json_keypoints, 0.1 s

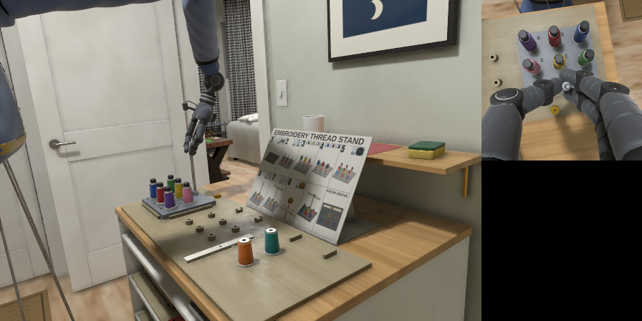R 686 99 213, -42 3 -91, 8 100 0, 0, tips 0 -9 175, 15 5 177, -15 13 179. Camera 344 -1099 422, 40 89 -21, 90 -42 -8
{"arm": {"points": [736.5, 94.9, 321.5, 685.0, 88.9, 212.8, 686.7, 108.8, 212.8], "thumb": [0.0, -8.9, 174.8], "index": [15.2, 5.4, 176.5], "middle": [-15.2, 13.4, 178.8]}}

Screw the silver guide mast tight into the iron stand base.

{"arm": {"points": [734.3, 83.5, 322.4, 682.7, 89.3, 213.8, 688.8, 108.4, 213.7], "thumb": [0.0, 9.8, 165.0], "index": [15.2, -7.7, 169.9], "middle": [-15.2, -9.6, 167.8]}}
